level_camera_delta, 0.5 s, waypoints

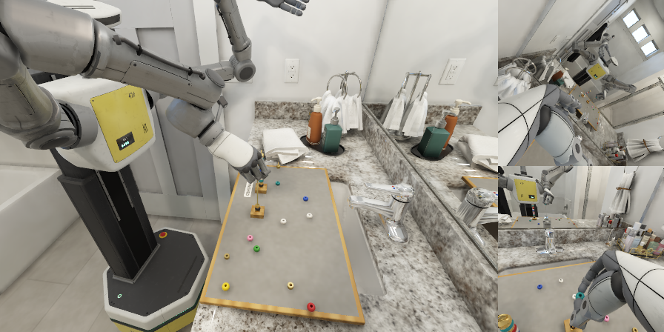R 13 356 498, 33 89 30, 71 -2 -70, 3, tips 17 36 122, 19 64 124, 7 48 73, -11 45 65. L 112 -39 838, 26 19 -95, -88 -35 -32, 104, tips 9 10 133, 25 -112 135, 7 -113 135, -11 -113 131. Base. Camera 512, -1 55 83, 100 2 0

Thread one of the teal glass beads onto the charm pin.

R501527501500500500497t500504499i501496499m500500500r500500500 L499500500500500500500
